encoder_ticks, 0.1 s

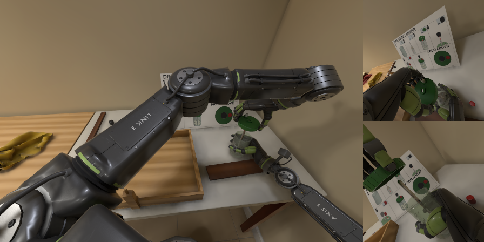R joints 49 35 -72 89 -74 3 -147, 554 16 56, 0 98 -22, 100 0 1, 38, tips 13 18 123, 21 81 127, 6 61 125, -12 72 122, -27 80 109. L joints 104 -9 -95 55 75 -114 123, 549 -15 194, 0 -1 -100, -39 -92 0, 68, tips 15 -8 125, 22 -91 126, 3 -91 125, -12 -86 122, -28 -87 109. Torso joints 346. Base. Head 28 41. Camera 97 38 524, 67 36 -65, 47 -88 0
2611,2450,1232,3056,1205,2081,377,38,13,18,123,21,81,127,6,61,125,-12,72,122,-27,80,109,3228,1947,962,2670,2903,752,3449,68,15,-8,125,22,-91,126,3,-91,125,-12,-86,122,-28,-87,109,346,0,0,2048,2367,2513

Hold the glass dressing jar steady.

2606,2449,1237,3054,1206,2086,375,23,12,41,119,20,77,127,5,44,117,-12,68,121,-27,75,110,3228,1945,963,2670,2902,753,3448,54,17,-42,118,19,-70,125,5,-78,124,-12,-85,122,-28,-87,109,346,0,0,2048,2365,2512
